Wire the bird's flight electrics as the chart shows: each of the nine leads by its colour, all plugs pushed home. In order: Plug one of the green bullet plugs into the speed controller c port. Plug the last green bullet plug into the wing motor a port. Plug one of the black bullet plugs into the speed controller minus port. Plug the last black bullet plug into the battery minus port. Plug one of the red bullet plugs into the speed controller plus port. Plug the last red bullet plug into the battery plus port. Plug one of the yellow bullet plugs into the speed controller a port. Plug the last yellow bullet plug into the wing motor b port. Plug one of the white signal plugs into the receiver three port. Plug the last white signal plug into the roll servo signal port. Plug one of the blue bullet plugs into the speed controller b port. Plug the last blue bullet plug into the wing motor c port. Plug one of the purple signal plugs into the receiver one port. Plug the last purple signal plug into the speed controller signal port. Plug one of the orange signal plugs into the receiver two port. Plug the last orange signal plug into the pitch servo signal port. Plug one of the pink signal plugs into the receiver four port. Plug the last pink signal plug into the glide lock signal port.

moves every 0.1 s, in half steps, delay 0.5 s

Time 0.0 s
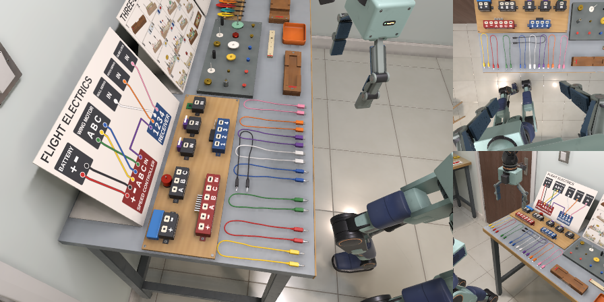C555 R559611369500600500488500599138e634519330

hold
B501498496
B505492488
B509483476
B513476465
B515471457
B516469454
B517468453
B515470457
B513475463
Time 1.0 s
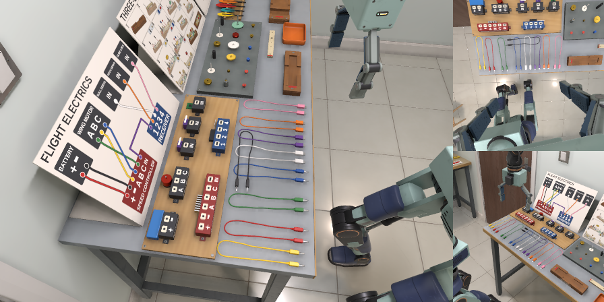C555 R558611378500600500493500600138e632519333

B509483473
B505491485
hold
hold
hold
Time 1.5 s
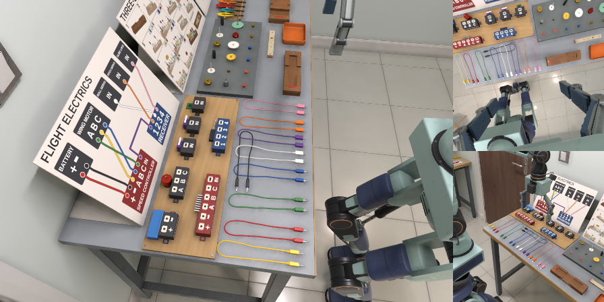C555 R558611409500600500510500600138e624519352

hold
hold
R493518477500500491460
R487536452498500481460
R480552434497500474460
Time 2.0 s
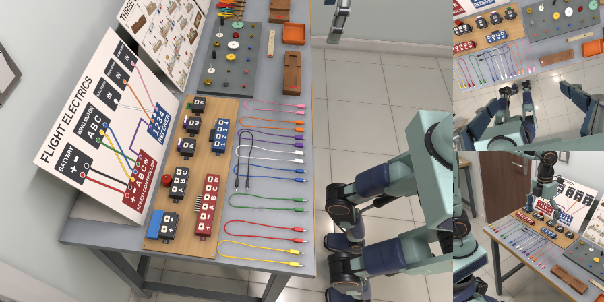C555 R559611415500600500514500599138e622519358

R478560424496500472460
R477562421495500469460
R477562421495500469460
R476564423495500469460
R478564424496500470460
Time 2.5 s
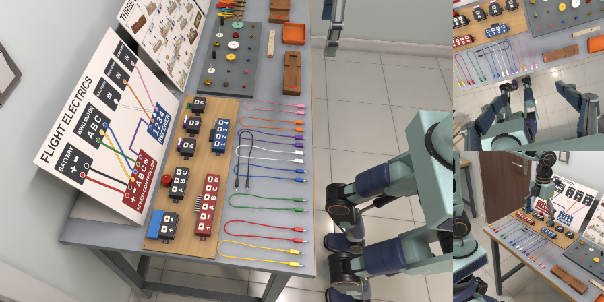C555 R557616408509600499514500599119e619520358

R479564422496500472470
R479564422494500471500
R480568425494500471500
R479568426496500472500
R481568427496500472500
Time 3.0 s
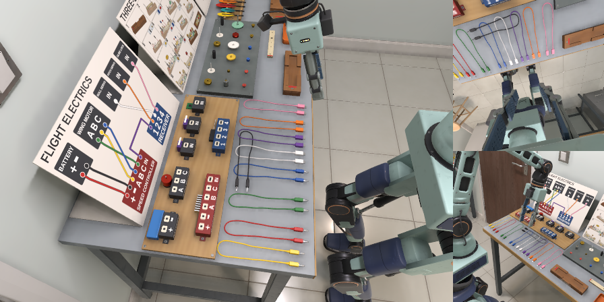C555 R551634387538592495514500599047e598524362

R481570427494500471500
R482574430494500471500
R483574433496502472500
R486572440497502474500
R488568450497500479500
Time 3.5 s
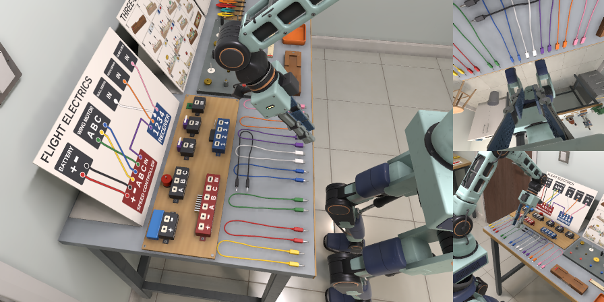C555 R546652366563577492513499599024e571539362

R493556468497500488500
R495544482
R499524493
R499506497500500500500
hold
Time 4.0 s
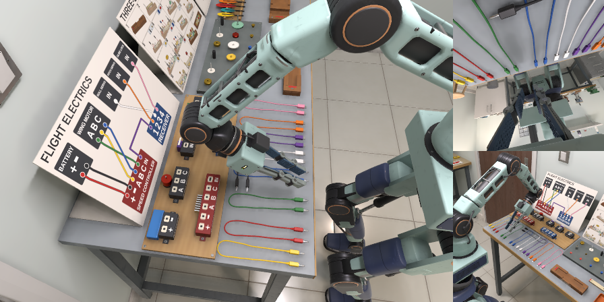C555 R541671348582556489513499599024e548567357

R499500502
R502502501499500502492
R504514500499496502500
R507526499499494502500
R508530497499494502500
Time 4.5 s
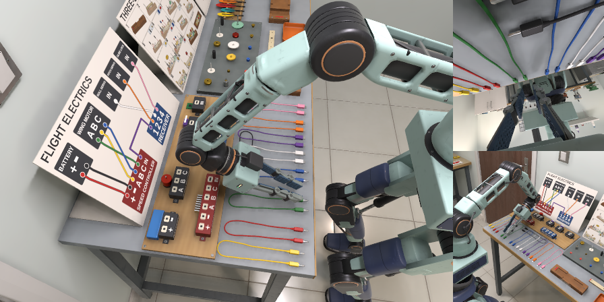C555 R540679344584552489513500599024e542579355

R505526498
R503520499
R500514500
R500508500
hold
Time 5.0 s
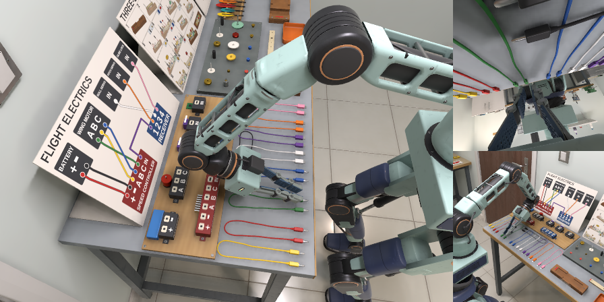C555 R542683344584553491510500599016e542581354

R500502500500500500492
R500502500500500500492
R500502500500500500492
R500500500500500500490
hold
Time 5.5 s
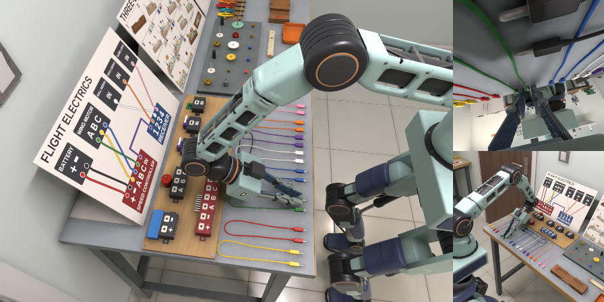C555 R542687344584554492509500600016e541584354

hold
hold
hold
R494476499500500509500
R485452500502500521500
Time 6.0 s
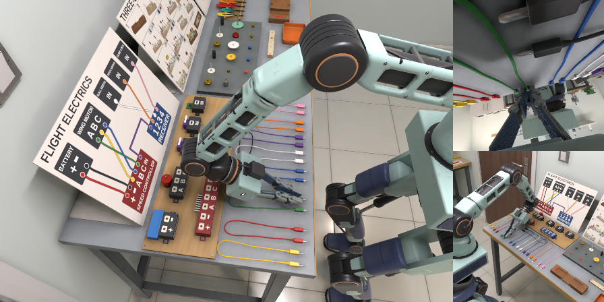C555 R542687344584553492509500600008e541584354

R476444500504500530500
R467450500505500533500
R462456500505502533500
R461462499505502533500
R458466500504500535500
R458468500506500536500
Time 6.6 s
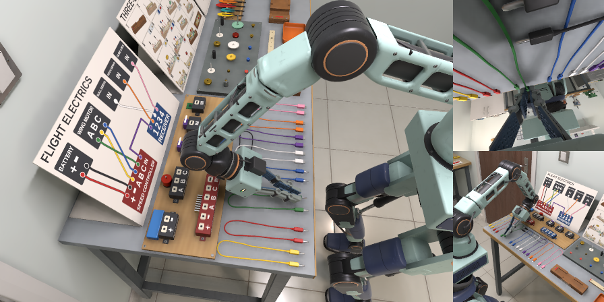C555 R540682344580560492509501600008e544575354

R458472500505502537500
R456476500505500537500
R458478500504500535500
R458482500504502535500
R458484500506502536500
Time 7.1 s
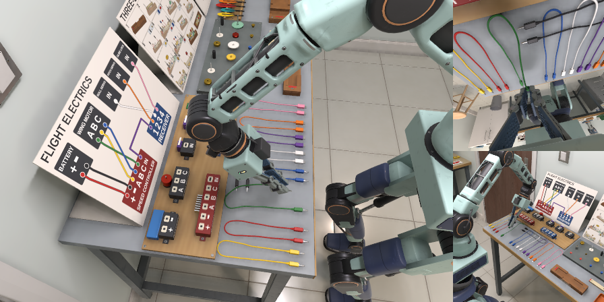C555 R530670344557582494510500599008e556554353

R458486500506500536500
R458490500504500535500
R457492502503500537500
R460494501505500537500
R460498501506502536500
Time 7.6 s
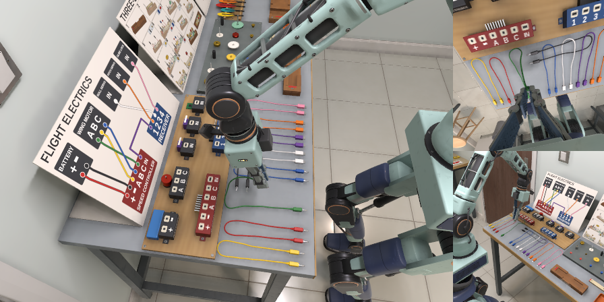C555 R519664344526597498511499599008e569541351

R459502503506502536500
R459506503505500537500
R461512504505500537500
R462518507504500535500
R467530509505500533500
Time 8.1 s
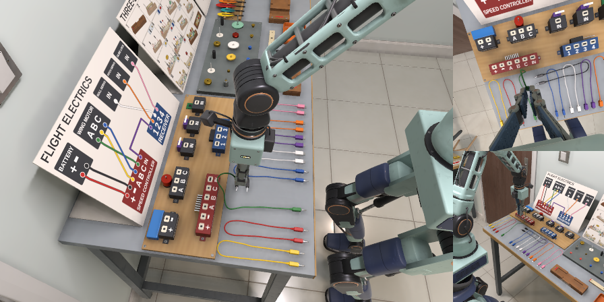C555 R507661344492600502512499599008e579534349

R474538512504502530500
R484538515502502519500
R492536516503500508500
R499522513
R500508504500500500500
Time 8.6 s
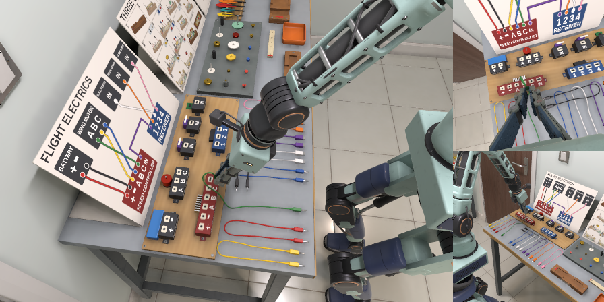C555 R496664345459591506513500599008e581533342

hold
R500500500
hold
hold
hold
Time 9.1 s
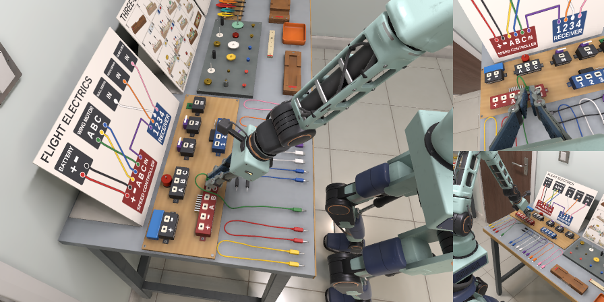C555 R492673349446584508513500599008e574539333

hold
hold
hold
hold
hold
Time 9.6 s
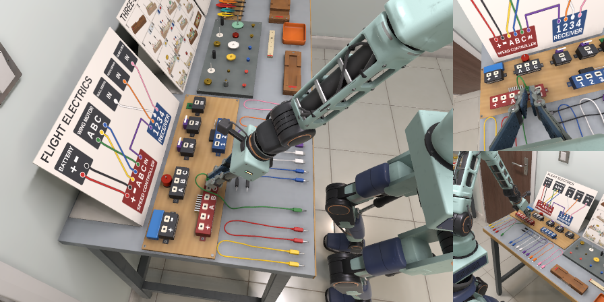C555 R492673349446584507514500599008e574539334

hold
hold
hold
hold
hold
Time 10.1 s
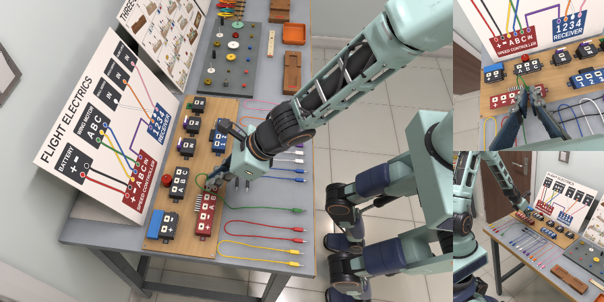C555 R492673349446584507514500599008e574539334

hold
hold
hold
hold
hold
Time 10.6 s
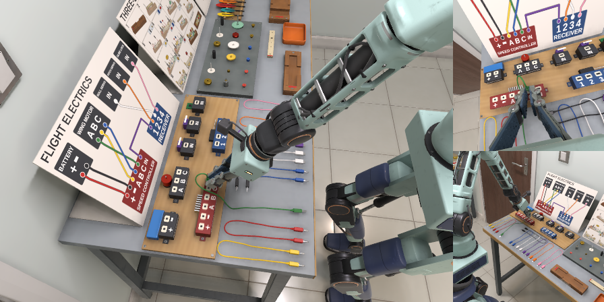C555 R492673349446584507514500599008e574539334

hold
hold
hold
hold
hold
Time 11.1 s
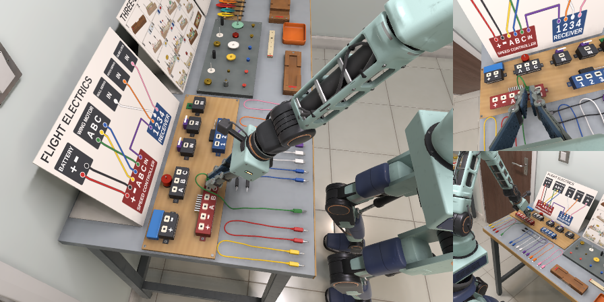C555 R492673349446584507514500599008e574539334

hold
hold
hold
hold
hold
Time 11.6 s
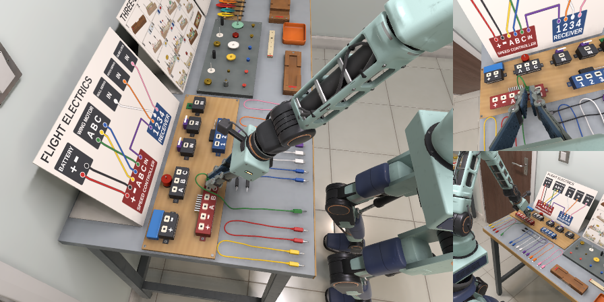C555 R492673349446584507514500599008e574539334

hold
hold
hold
hold
hold
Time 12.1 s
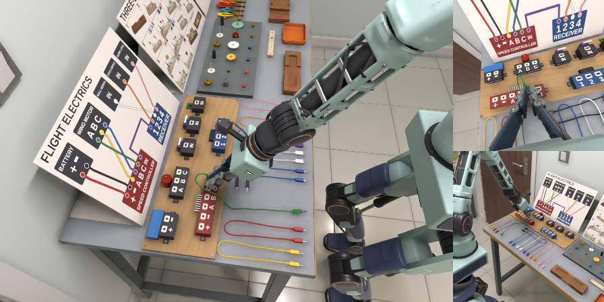C555 R492673349446584507514500599008e574539334

R503504499
R503508499
R501510498
R500508500
R500508500
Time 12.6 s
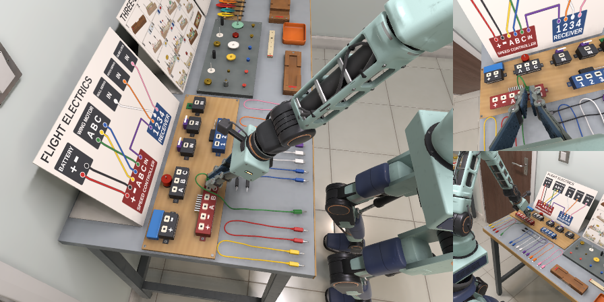C555 R492673349446584507514500599008e574539334

R500510500
R500512500
R502514501
R502516501
R502516501
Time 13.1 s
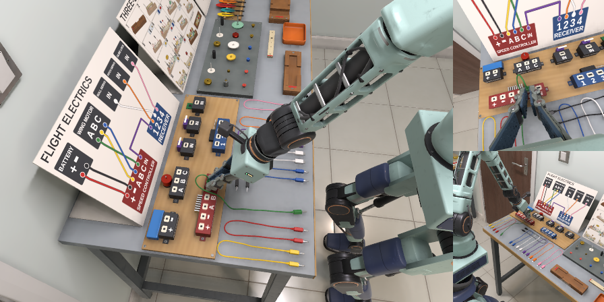C555 R492674348446584507514500599008e573540333

R502518501
R502522501
R502524501
R502522501
R502520501
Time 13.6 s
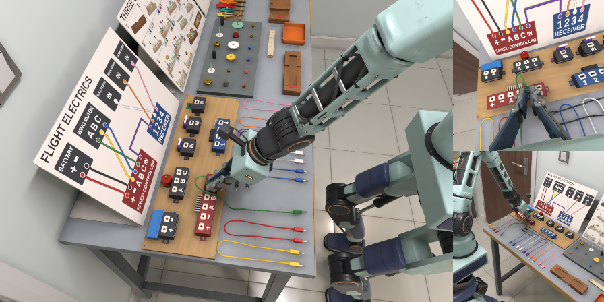C555 R492677348445583507514500599008e571542332

hold
hold
hold
hold
hold
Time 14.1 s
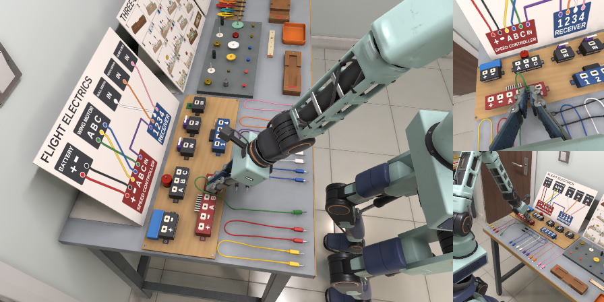C555 R492678348444583507514500599008e570543331

hold
hold
hold
hold
hold
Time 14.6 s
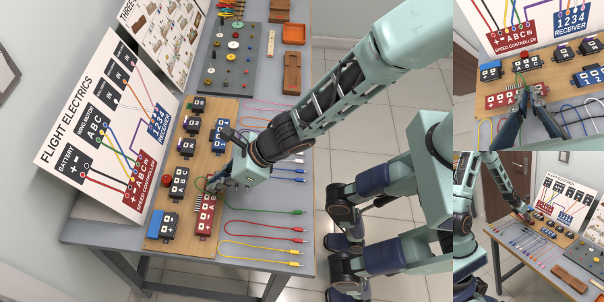C555 R492678348444583507514500599008e570543331

hold
hold
hold
hold
hold
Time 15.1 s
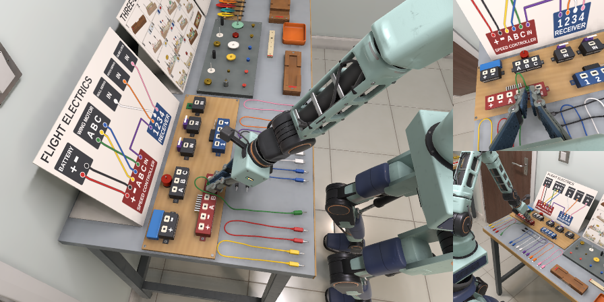C555 R492678348444583507514500599008e570543331

hold
R503512499
R502506501
R502500501
R502498501
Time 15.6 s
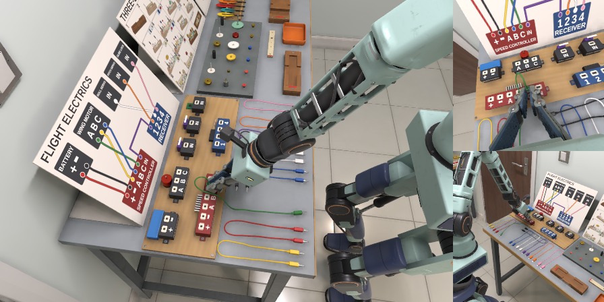C555 R492678348444583507514500599008e570543331

hold
hold
hold
hold
hold
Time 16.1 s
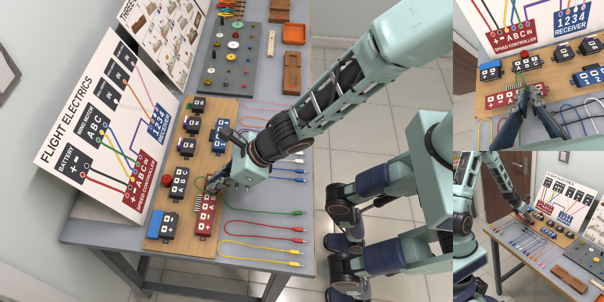C555 R492678348445583507514500599008e570543332

hold
hold
hold
hold
hold
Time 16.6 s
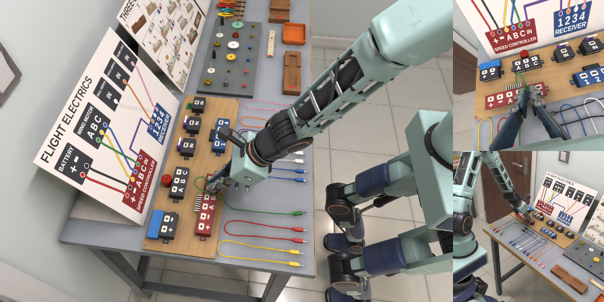C555 R492678348446584507513500599008e570542332

hold
hold
hold
hold
hold
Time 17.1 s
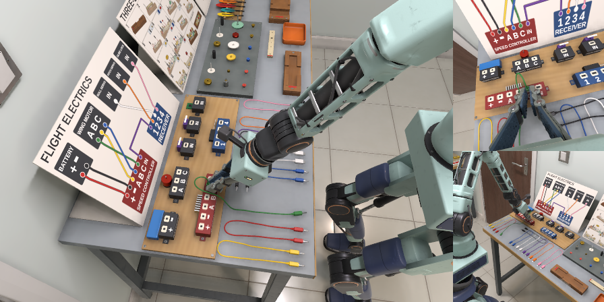C555 R492678348446584507513500599008e570542332

hold
hold
hold
R503498499500500500510
R503498499500500500505
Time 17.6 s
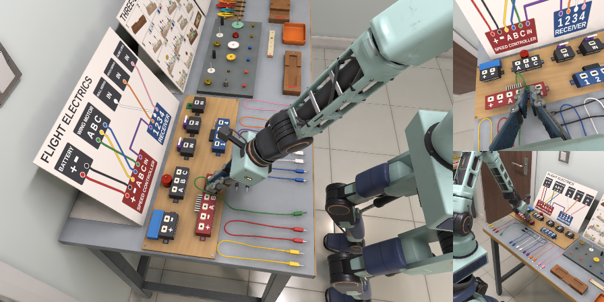C555 R492678348446584507513500599008e570542332

hold
hold
hold
hold
R500502500
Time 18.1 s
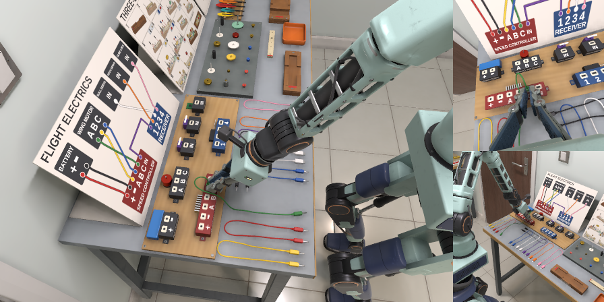C555 R492678348446584507513500599009e570542332

R502498501
R504490500
R507478499
R509468500500500500511
R514464498500500496500
R523464493501500489500
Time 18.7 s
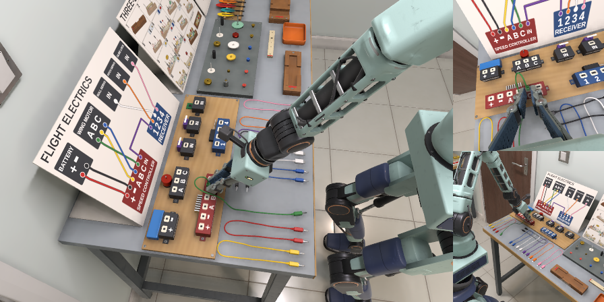C555 R492678348446584507513500599013e571542332

R529470489500498480500
R532478488500496471500
R530486492501494465500
R533492491502494463500
R534494489500494462500
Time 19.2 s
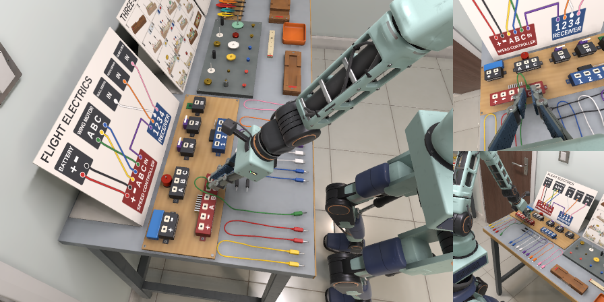C555 R495672348447584507513500599019e576537334

R534498489499494464500
R534500489499494464500
R535502487500494462500
R533504486502496463500
R532504488501496465500
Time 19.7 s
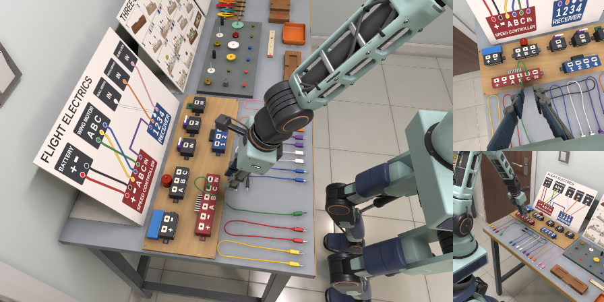C555 R503666345470595507509496599024e581532344

R532506488499494464500e461530508
R534508489499494464500
R534510489501496465500
R535508487501496465500
R533510486502494463500
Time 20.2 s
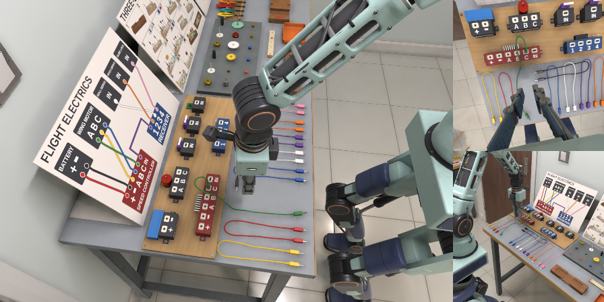C555 R513666342504600507502493600024e574537347

R532514488502494463500
R534516489499494464500
R534518489499496464500
R532520488501496465500
R533522486501494465500
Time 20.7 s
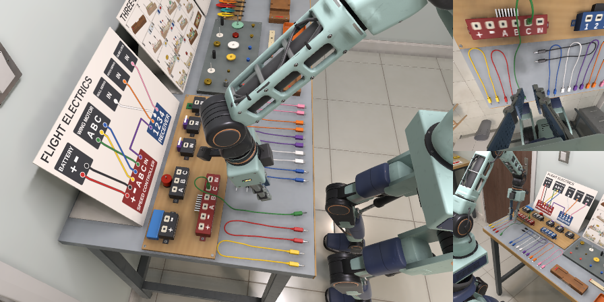C555 R522667339536593508495494600024e563546348

R532524488501494465500
R529528489501494465500
R524534491501496470500
R519536493501498478500
R512526497499498488500
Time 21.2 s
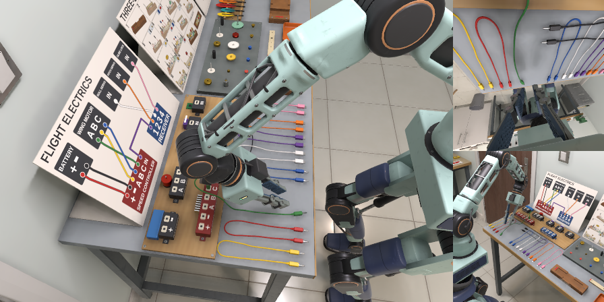C555 R531672336564576511488496599024e551562345

hold
R500502500500500500500
hold
R500500500500500500492
R504502500499500511500
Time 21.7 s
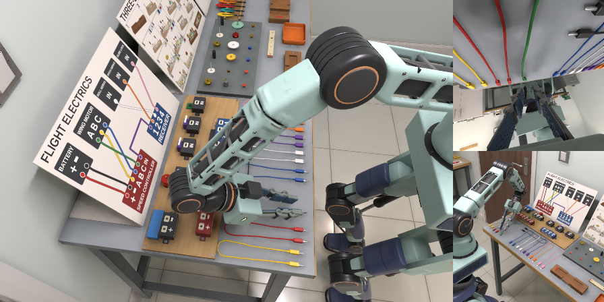C555 R538680333583554515483499599024e542582342

R511506501497500525500
R513510501495500531500
R509512500496498529500
R504514500498500519500
R503516499498500508500
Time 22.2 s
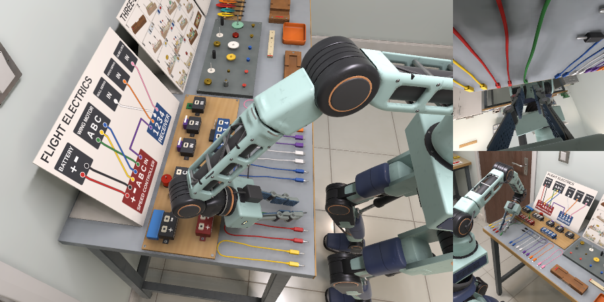C555 R539681333584553515482500598022e541584341

R502512501
R500506500
R500502500500500500484
R500500500
hold
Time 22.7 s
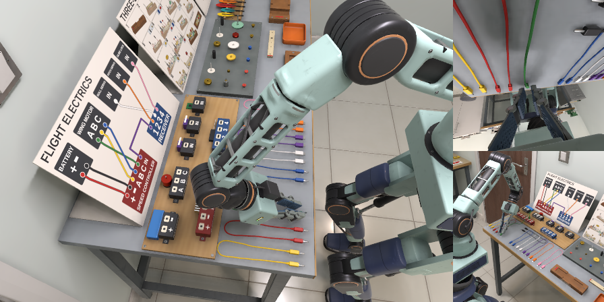C555 R541684333570571513482499598016e547569343

hold
hold
hold
R498472499500502504500
R494442499499502511500
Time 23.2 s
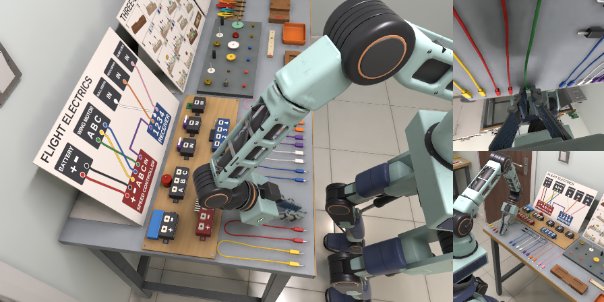C555 R541686333569571513482499598009e547570343

R484422501499504522500
R472416503499506530500
R457422502500506533500
R446434502500506533500
R437448502500506533500
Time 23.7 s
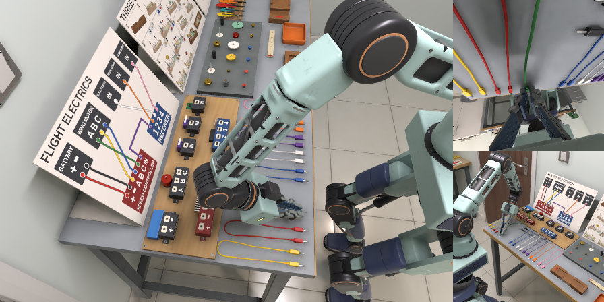C555 R541684333569572513482499598008e548567343

R430456503500506533500
R428464502499506535500
R424472502499508535500
R426480503499506535500
R425484505499506535500
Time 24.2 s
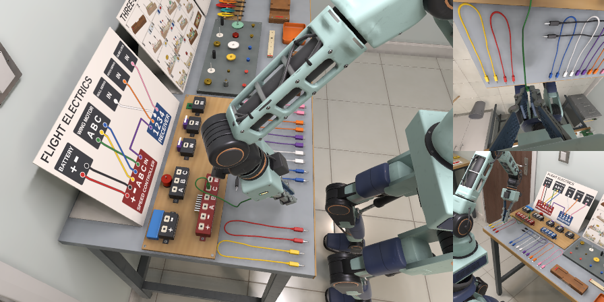C555 R532663333547588509488496599008e564545345

R425488505498506537500
R425492505498506537500
R427496506501506536500
R426498508501506536500
R427500510498506537500
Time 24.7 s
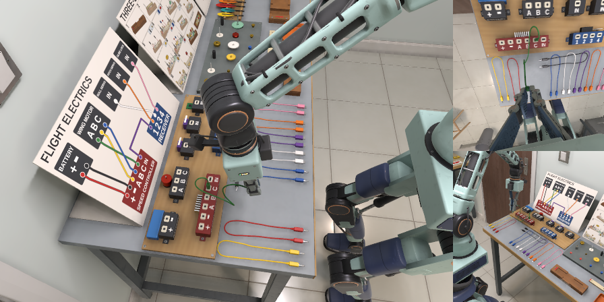C555 R512654334517598507496494600008e572538346

R429504516498506537500
R431510521499506535500
R432518528501506536500
R444536536501506536500
R462552540500506533500
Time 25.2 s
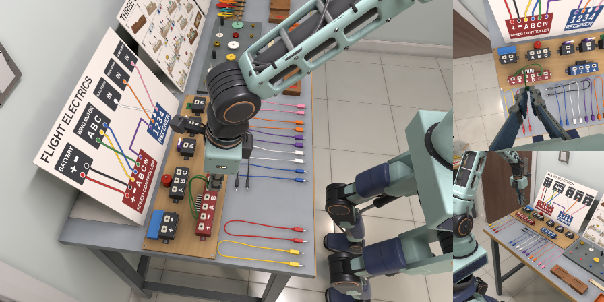C555 R492652336484599506504495600008e575536346

R480564535498504523500
R494570523499502513500
R500564515
R501548507
R501524503
